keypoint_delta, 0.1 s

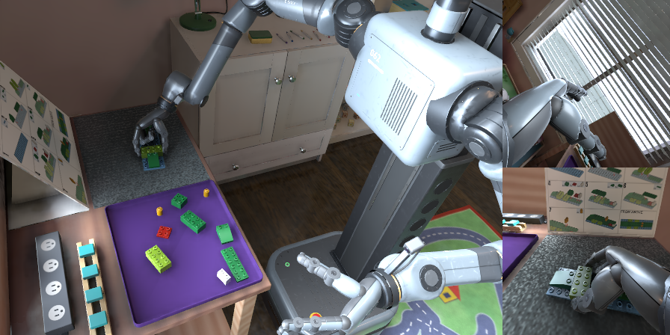R -225 834 900, 15 84 -53, -98 6 -18, 38, tips 19 9 123, 27 82 125, 6 45 63, -14 43 56. L 131 553 296, -96 -3 27, 27 -8 96, 96, tips 17 13 122, 29 -106 123, 6 -107 125, -18 -107 121. Base. Camera 849, 7 70 71, 99 -10 0

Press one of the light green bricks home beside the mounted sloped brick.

R502515501487501499516500505t501531495i497471494m500499501r500500500 L499500500499501501499501501
